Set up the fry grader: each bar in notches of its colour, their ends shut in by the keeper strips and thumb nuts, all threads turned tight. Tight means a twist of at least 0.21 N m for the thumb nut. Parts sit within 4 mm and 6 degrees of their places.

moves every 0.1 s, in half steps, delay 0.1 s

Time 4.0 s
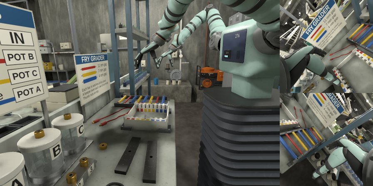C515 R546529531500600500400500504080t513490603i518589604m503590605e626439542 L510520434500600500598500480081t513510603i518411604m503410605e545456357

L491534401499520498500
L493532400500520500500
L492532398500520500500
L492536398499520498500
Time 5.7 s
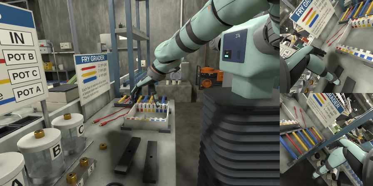C515 R546529531500600500400500504080t513490603i518589604m503590605e626439542 L505550387500600500585500448081t513510603i518411604m503410605e560475317

hold
hold
hold
R503498501
R504504502497504499500e503512512
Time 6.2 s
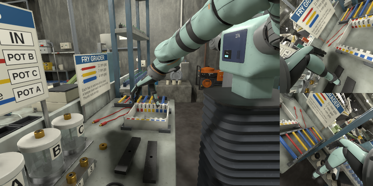C515 R546529531500600500400500504080t513490603i518589604m503590605e626439542 L505549387500600500585500448081t513510603i518411604m503410605e561475317

R503514505493512500500e508530528
R502526506487518499500e508550542
R500540500483520496500e501568554
R494554487482520495500e489586560
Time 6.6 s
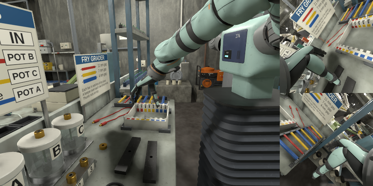C515 R546534532501600492401502514080t513490603i518589604m503590605e628446547 L505549387500600500585500448081t513510603i518411604m503410605e561475317

R484564468483518492500e466598558
R473568446488514489500e438600547
R463562428496508491500e414592532
R459552417504502495500e398578516
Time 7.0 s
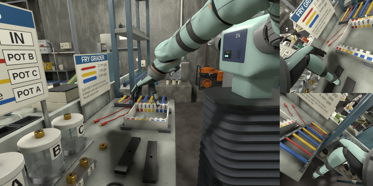C515 R542549523507598481404512526080t513490603i518589604m503590605e620466559 L505549387500600500585500448081t513510603i518411604m503410605e560475317

R455534412512496500500e386556497
R460520419515494505500e388532482
R463508431517492508500e399512472
R470498446518492510500e417502470
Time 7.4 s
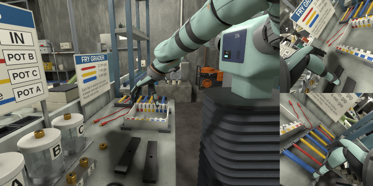C515 R532556505506599490403509523080t513490603i518589604m503590605e596479559 L505549387500600500585500448081t513510603i518411604m503410605e561475317

R479494464516494511500e436494470
R487494480510496508500
R495496492
R502498499
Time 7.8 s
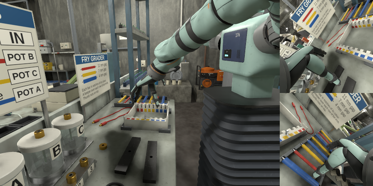C515 R527556498501600500402501520080t513490603i518589604m503590605e582478553 L505549387500600500585500448081t513510603i518411604m503410605e561474317

hold
hold
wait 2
R503496498
R504494500
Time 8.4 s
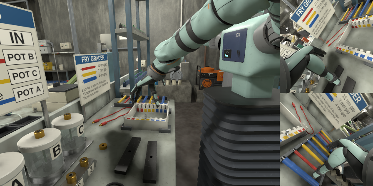C515 R527556498501600500402501520080t513490603i518589604m503590605e582479553 L505549387500600500585500448081t513510603i518411604m503410605e561474317

hold
hold
R509506499t500501501i500499501m500498500
R517514496t500507501i500493501m500493500
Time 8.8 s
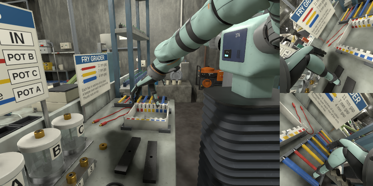C515 R527556498501600500402501520080t513490603i518589604m503590605e582478553 L505549387500600500585500448081t513510603i518411604m503410605e561474317

R519516497t500511501i500488501m500488500
R518518498t500514501i500490500m500488500
R519520497t500513500i500494499m500488500
R521522496t500512500i500493499m500488500
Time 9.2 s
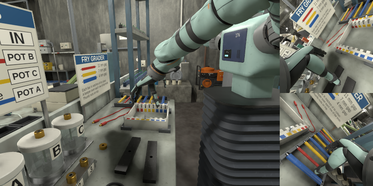C515 R531560498501600500402501520065t513500605i518577606m503579605e582481554 L505549387500600500585500448081t513510603i518411604m503410605e561474317

R521522499501502502500t500512500i500490500m500488500
R521522499t500513500i500489500m500488500
R517522496i500489500m500495500
R513522499t500503500i500495500m500495500
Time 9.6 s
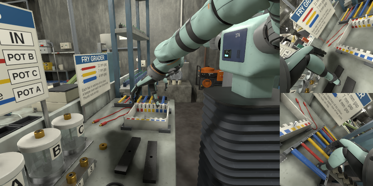C515 R535565498500600500402500521039t513514605i518567606m503565605e582485554 L505549387500600500585500448081t513510603i518411604m503410605e561474317

R512522500t500502500i500494500m500496500
R511522498t500507498i500494499m500496499e491510497
R508520497t500501500i500497500m500498500
R504518500t501507498i500494498m500497499
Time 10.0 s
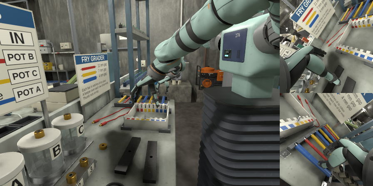C515 R537570497500600500402500521029t513519605i518560606m504560605e581488553 L505549387500600500585500448081t513510603i518411604m503410605e561475317

R502516499t500498500i500501500m500500501
R503516501
R503508501t500496501m500501500
Rt500498501
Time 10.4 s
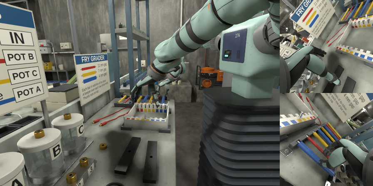C515 R537575497500600500402500521023t513522604i518557605m504558606e580491553 L505549387500600500585500448081t513510603i518411604m503410605e561475317

hold
hold
R502514499
R502530499499498498500
R502532499
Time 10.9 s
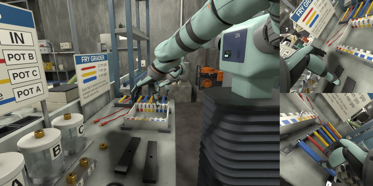C515 R537577497500600500402500521026t513520605i518558605m504558605e579493552 L505549387500600500585500448081t513510603i518411604m503410605e561475317

R503526501
R503514501
hold
hold
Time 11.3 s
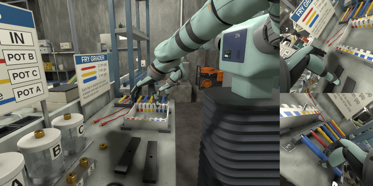C515 R537584497501600500402501520026t513520605i518558605m504558605e579497552 L505549387500600500585500448081t513510603i518411604m503410605e561475317

hold
Rt500505500i500496500m500496500
hold
Rt500505500i500496500m500496500
Rt500505500i500496500m500496500
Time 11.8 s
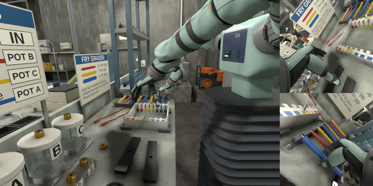C515 R537584497501600500402501520020t513523605i518556605m504556605e579497552 L505549387500600500585500448081t513510603i518411604m503410605e561475317

Rt500505500i500496500m500496500
Rt500499500i500499500m500498500
Rt500504498i500498499m500500499
Rt500506498i500497499m500500499
R502482499t500508498m500499499
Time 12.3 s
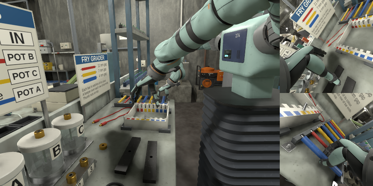C515 R537583497501600500402501520016t513524605i518553605m504553605e579497552 L505549387500600500585500448081t513510603i518411604m503410605e561475317

R502456499499500498500t500506499m500498500
R499432491498500494500i500496499e498448501
R496418472498500489500
R493430445496500483500m500497499
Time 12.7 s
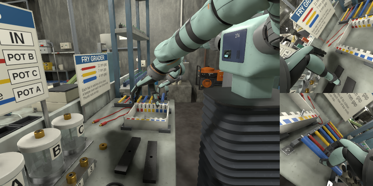C515 R537575497503600499402503520015t513526604i518554605m503554605e579490552 L505549387500600500585500448081t513510603i518411604m503410605e561475316

R487458418496500479500
R485480400495500474500
R485492395495500474500
R485496395495500474500
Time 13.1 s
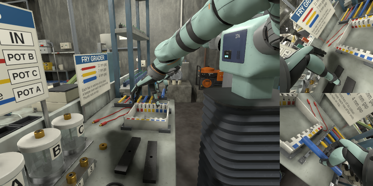C515 R535566480518598496404519520015t513526605i518553605m503554605e566485543 L505549387500600500585500448081t513510603i518411604m503410605e561475317

R487498394494500475500
R488498396494500475500
R488496396494500475500
R486500397494500475500
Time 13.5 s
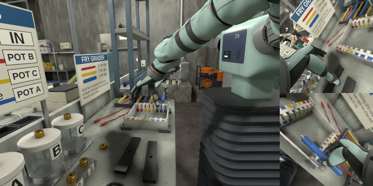C515 R533566459535593493408536519015t513526605i518553605m503554605e551487523 L505549387500600500585500448081t513510603i518411604m503410605e561475316

R486508402494500475500
R489520424494500480500
R494536461495500489500
R501534490497502495500
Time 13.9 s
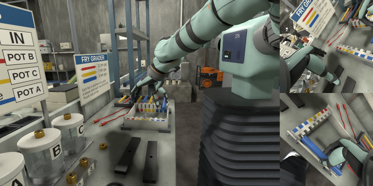C515 R530568435554584490418555517015t513526605i518553605m503554605e544492504 L505549386500600500585500448081t513510603i518411604m503410605e561475316

hold
R503500505
R502498503
Rt502506499
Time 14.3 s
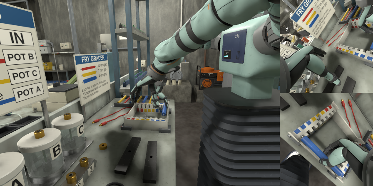C515 R530573433556582489420557517015t513526605i518553605m503554605e544495502 L505549387500600500585500448081t513510603i518411604m503410605e561475316

hold
hold
R500498504
hold
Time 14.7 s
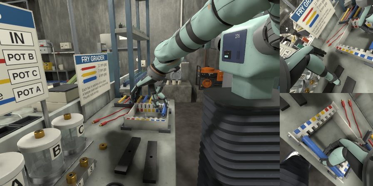C515 R530573433556582489420557517015t514526605i518553605m503553605e544496502 L505549386500600501585500448081t513510603i518411604m503410605e561475316

hold
hold
R503504501500496500500t500505498
R501512502500492500500
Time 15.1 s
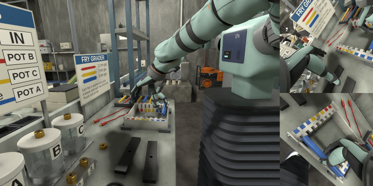C515 R530573434556582489420557517015t514526605i518553605m503553605e544496502 L505549386500600501585500448081t513510603i518411604m503410605e561475316

R501518502
R501518502498498501500
R503510501
hold
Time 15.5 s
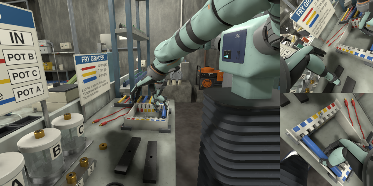C515 R529576434556582491419557514015t514526604i518553605m503553605e544499502 L505549386500600501585500448081t513510603i518411604m503410605e561475316

hold
hold
Rt500503500i500498500m500499500
R501496502t500500501i500499500m500499500
R499496503t500499500i500501500m500501500
